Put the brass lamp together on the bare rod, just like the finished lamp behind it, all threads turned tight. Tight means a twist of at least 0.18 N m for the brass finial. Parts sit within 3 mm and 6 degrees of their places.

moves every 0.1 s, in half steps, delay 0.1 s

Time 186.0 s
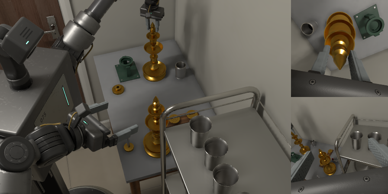C548 R475671390569535564569495428110e426666288 L497760602500600500409500542038e475653551

L499500502500476500500
L501500503500436500500
L499500502500404500500
L500500500500392500500e477492515
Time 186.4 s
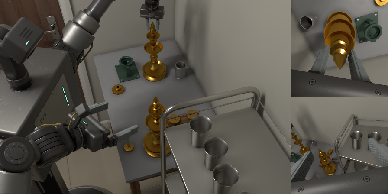C548 R475671390569535564569495428110e426666288 L497760603500600500400500497038e472652553

L498500499500390500500
L500500500500390500500
L501500498500390500500
L500500500500390500500
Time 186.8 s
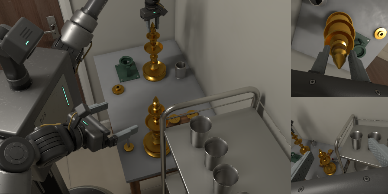C548 R475671390569535564569495428110e426666288 L497760602500600500423500436038e467650556

L500500500500390500500
L498500499500392500500
L498500499500390500500
L500498500500390500500
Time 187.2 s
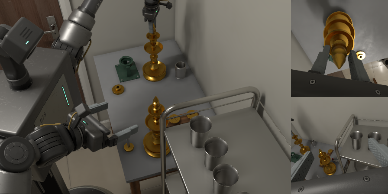C548 R475671390569535564569495428110e426666288 L497760602500600499488499401038e461650561

L500500500500390500500
L500500500502390501500
L500500500502390501500
L502500501500390500500
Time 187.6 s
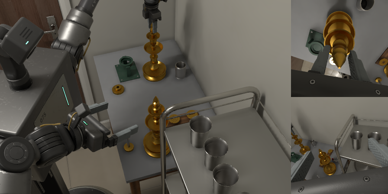C548 R475671390569535564569495428110e426666288 L497760602500600500560500420038e455652565

L500500500500390500500e480514518
L500500500500390500500
L500500500500390500500
L500500500500390500500
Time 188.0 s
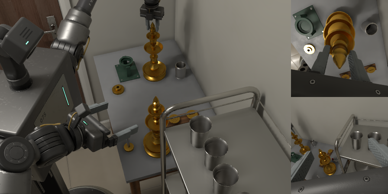C548 R475671390569535564569495428110e426666288 L497760603501600500599499484038e451655569

L498500499500390500500
L500500500502390501500
L500500500500414500500
L500500500500454500500
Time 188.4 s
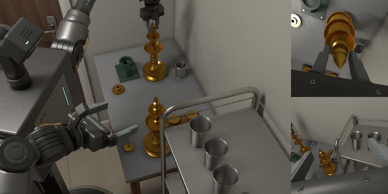C548 R475671390569535564569495428110e426666288 L497760603500600500585499552038e447660573

hold
hold
L501500498500500500462
hold
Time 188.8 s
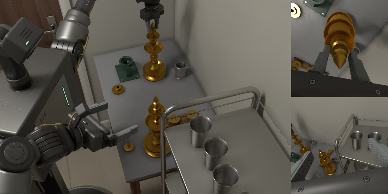C548 R475671390569535564569495428110e426666288 L497760603500600500582500558034e447660574

hold
hold
L498500499500524500500
L498500499500564500500e514480485
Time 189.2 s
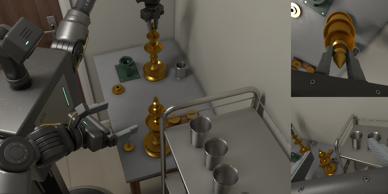C548 R475671390569535564569495428110e426666288 L497760602500600500584499554027e447660573

L498500499500596500500
L500500500500608500500
L500500500502608501500
L500500500502610501500
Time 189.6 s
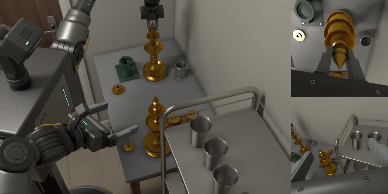C548 R475671390569535564569495428110e426666288 L497760602501600500599499487027e451655570

L500500500500610500500
L500500500499610502500
L500500500500610500500
L500500500500612500500
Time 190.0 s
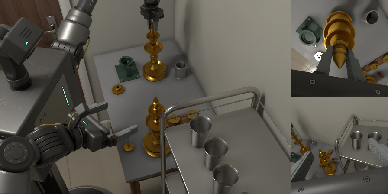C548 R475671390569535564569495428110e426666288 L497760603501600500556499417027e455652566

L501500498500596500500
L501500498500570500500
L501498498500548500500
L500500500500498500500
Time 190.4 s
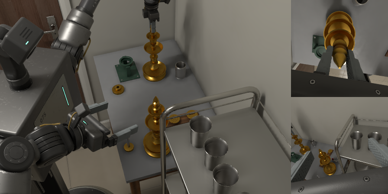C548 R475671390569535564569495428110e426666288 L496760603500600500517500401027e459651563

hold
hold
hold
hold
L501500498500534500500
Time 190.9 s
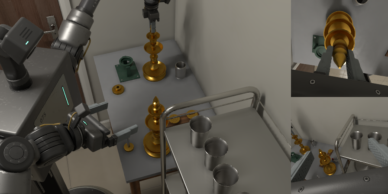C548 R475671390569535564569495428110e426666288 L496760603500600500523500403027e458651563

L501500498500570500500
L501500498500582500500
L501500498500568500500
L501500498500542500500
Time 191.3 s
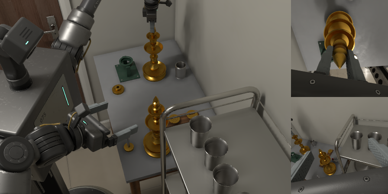C548 R475671390569535564569495428110e426666288 L497760603500600500483500401027e461650560

L501500498500520500500
hold
hold
L499500497500502500523
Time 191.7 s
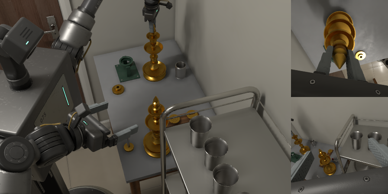C548 R475671390569535564569495428110e426666288 L497760603500600500470500404027e462650560

hold
hold
L500498500500500500500
hold
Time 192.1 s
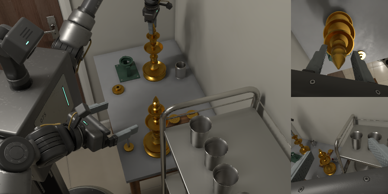C548 R475671390569535564569495428110e426666288 L497760602500600500470500405050e462650560

hold
L500496500
L498470499
L496440495
L484420479
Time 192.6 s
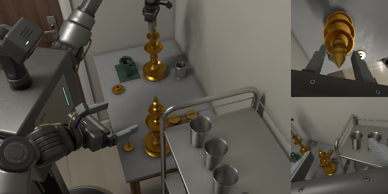C548 R475671391569535564569495428110e426666288 L497755602500600500470500405050e460647558

L471424459
L455440439
L445462424
L445482421e442446473
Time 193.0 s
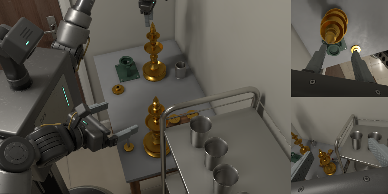C548 R475671390569535564569495428110e426666288 L490743594500600500470500405050e453633550

L449492428e432464493
L459496443e436478506
L469498458e449488507
L482500475e471494506
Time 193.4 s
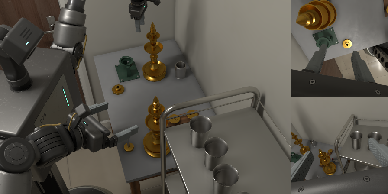C548 R475671390569535564569495428110e426666288 L480741580500600500470500405050e440627550

hold
hold
hold
hold
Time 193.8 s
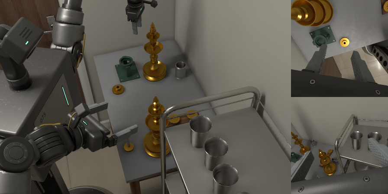C548 R475671390569535564569495428110e426666288 L479742578500600500470500405050e439627550

hold
L498500499
L498502499
hold
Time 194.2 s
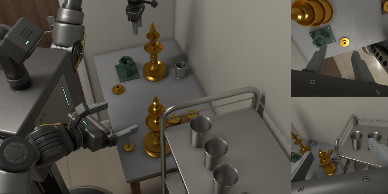C548 R475671390569535564569495428110e426666288 L479742578500600500470500405050e439627550

hold
hold
hold
hold
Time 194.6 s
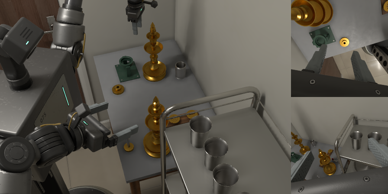C548 R475671390569535564569495428110e426666288 L479742578500600500470500405050e439627550

hold
hold
hold
hold
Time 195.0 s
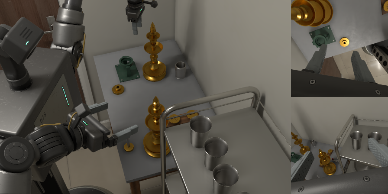C548 R475671390569535564569495428110e426666288 L479742578500600500470500405050e439627550

done
